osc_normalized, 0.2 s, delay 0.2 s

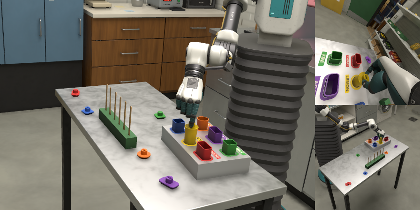R 658 -244 125, 5 0 -100, 100 4 5, 7, tips 15 31 124, 15 62 125, 6 45 63, -10 42 56, -22 41 51. Base. Camera 1864 -106 641, -91 -19 -36, -23 97 7

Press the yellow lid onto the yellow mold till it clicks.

[0.003, 0.003, -0.055, 0.001, 0.000, 0.013, 1.00, 0.000, 0.000, 0.000, 0.000, 0.000, 0.000, 0.000, 0.000, 0.000, 0.000, 0.000, 0.000, 0.000, 0.000, 0.000, 0.000, 0.000, 0.000]
